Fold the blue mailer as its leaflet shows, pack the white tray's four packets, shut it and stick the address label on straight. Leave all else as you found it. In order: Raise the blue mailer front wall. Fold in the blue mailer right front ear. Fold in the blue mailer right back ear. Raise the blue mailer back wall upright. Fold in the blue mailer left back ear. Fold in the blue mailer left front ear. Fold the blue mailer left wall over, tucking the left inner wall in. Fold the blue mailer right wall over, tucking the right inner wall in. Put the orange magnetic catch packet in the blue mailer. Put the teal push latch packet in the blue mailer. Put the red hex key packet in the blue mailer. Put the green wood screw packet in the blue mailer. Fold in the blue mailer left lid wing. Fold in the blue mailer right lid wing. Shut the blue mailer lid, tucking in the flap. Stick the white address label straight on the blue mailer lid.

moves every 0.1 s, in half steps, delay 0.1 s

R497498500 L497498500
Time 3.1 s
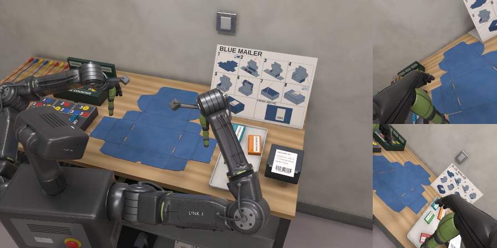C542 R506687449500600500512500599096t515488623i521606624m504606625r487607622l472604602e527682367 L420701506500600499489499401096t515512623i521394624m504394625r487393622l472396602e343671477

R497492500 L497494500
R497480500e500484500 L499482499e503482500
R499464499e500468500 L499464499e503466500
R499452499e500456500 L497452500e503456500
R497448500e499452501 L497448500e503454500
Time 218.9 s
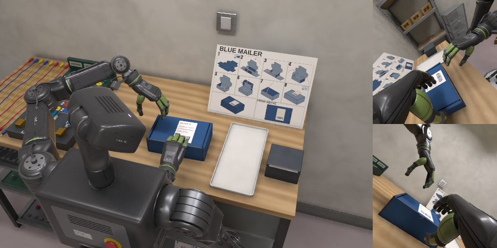C542 R477726465518567572516426565062t515508625i521585625m504585626r488585622l473588610e519754381 L455710499501600491403503523073t515497624i521410625m504409625r487409621l472407608e366675479

hold
hold
hold
hold
hold
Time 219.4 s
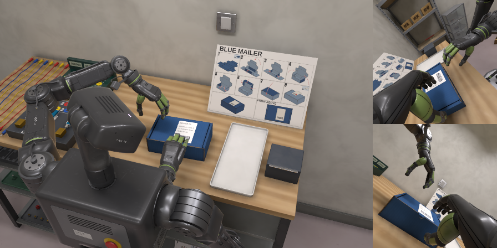C542 R477726465518567572516426565062t515508625i521585625m504585626r488585622l473588610e519754381 L455710499501600491403503523073t515497624i521410625m504409625r487409621l472407608e366675479

done
